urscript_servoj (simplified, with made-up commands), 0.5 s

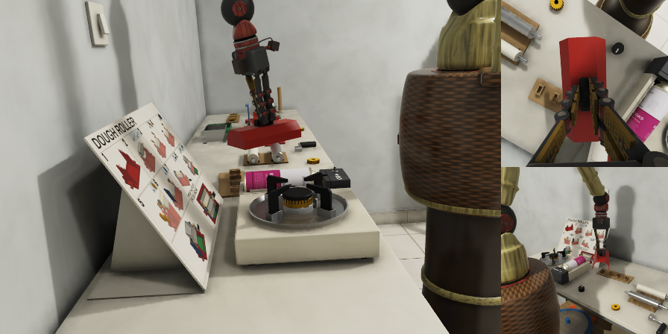R joints -27 21 36 84 -9 49 -27, 525 218 197, -11 -18 -98, -87 50 0, 15. Torso joints 342. Base. Camera 59 1249 371, 43 -86 -27, -90 -43 -7
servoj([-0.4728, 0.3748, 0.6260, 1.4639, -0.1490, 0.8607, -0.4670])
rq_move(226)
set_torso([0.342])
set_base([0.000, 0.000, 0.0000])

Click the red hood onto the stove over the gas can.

servoj([-0.6308, 0.3691, 0.6275, 1.4700, -0.0054, 0.8835, -0.0587])
rq_move(254)
set_base([0.000, 0.000, -0.0003])
